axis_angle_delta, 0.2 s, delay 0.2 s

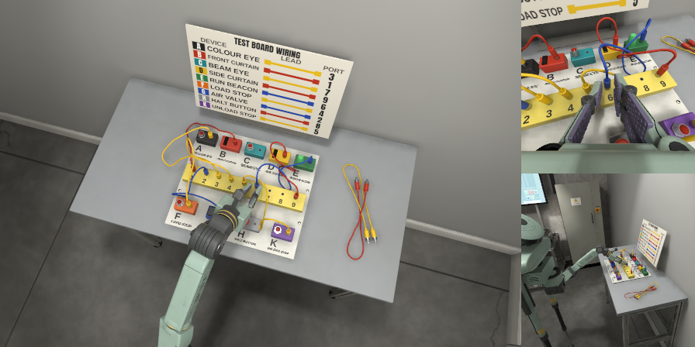R 728 348 947, 80 -8 -60, -11 -99 -2, 19. Base. Camera 437 179 2020, 31 15 -94, 42 -91 -1

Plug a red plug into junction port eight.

position: 0.5 -4.1 6.4; rotation: 0.87 0.06 -0.49 21.8; gripper: 2.4
base: 0.0 0.0 0.0
